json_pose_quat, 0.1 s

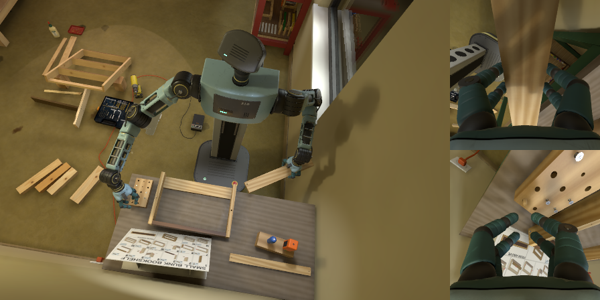R 519 -441 91, 27 27 -93, -71 71 0, 18, tips 19 -18 131, 19 17 131, -19 17 132, -19 -17 131. L 197 371 70, -1 0 -100, 85 53 -1, 56, tips 19 36 131, 19 -37 131, -19 -37 131, -19 36 131. Base. Camera 753 -34 1441, -41 2 -91, -14 99 8
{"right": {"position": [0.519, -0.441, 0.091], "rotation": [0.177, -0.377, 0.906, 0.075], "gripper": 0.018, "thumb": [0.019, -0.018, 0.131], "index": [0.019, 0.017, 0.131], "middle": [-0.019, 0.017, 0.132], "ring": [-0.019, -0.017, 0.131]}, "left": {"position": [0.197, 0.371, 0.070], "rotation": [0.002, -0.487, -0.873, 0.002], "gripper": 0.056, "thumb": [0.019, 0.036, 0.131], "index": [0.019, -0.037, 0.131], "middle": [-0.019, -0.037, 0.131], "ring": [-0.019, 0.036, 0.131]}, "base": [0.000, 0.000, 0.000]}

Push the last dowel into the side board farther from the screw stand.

{"right": {"position": [0.519, -0.441, 0.070], "rotation": [0.175, -0.377, 0.907, 0.072], "gripper": 0.019, "thumb": [0.019, -0.017, 0.131], "middle": [-0.019, 0.017, 0.131]}, "left": {"position": [0.197, 0.371, 0.071], "rotation": [0.000, -0.487, -0.873, 0.003], "gripper": 0.041, "thumb": [0.019, -0.009, 0.113], "index": [0.019, 0.024, 0.087], "middle": [-0.019, 0.025, 0.089], "ring": [-0.019, -0.026, 0.090]}}
